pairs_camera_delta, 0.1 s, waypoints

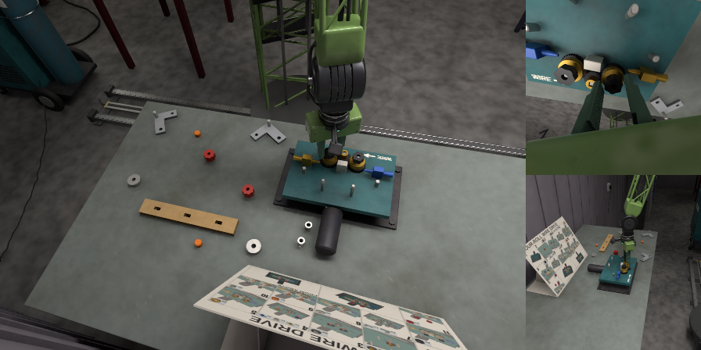R 162 -53 858, 10 53 84, -98 22 -2, 34. Base. Camera 1648, -10 -53 -84

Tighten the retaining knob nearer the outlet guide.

position x=+0 y=+0 z=+0 rotation rx=+0.0 ry=+0.1 rz=+0.2 grip=-19 | base forward=+0 left=+0 turn_left=+0.0
